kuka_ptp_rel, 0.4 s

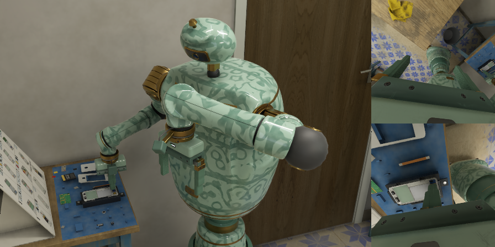R joints -37 34 19 131 74 -111 161, 191 -394 46, 0 0 -100, -90 43 0, 0. L joints 125 47 -91 119 -104 121 -148, 368 184 436, 0 0 -100, 0 -100 0, 110. Torso joints 357. Base. Camera 1017 880 1074, -62 -64 -45, -72 69 -1

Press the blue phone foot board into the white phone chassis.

R: PTP_REL {A1 1.47, A2 -1.52, A3 -1.88, A4 -3.70, A5 -3.45, A6 3.06, A7 -3.56}
L: PTP_REL {A1 -0.04, A2 -0.72, A3 -0.08, A4 -0.59, A5 -0.03, A6 0.03, A7 0.06}
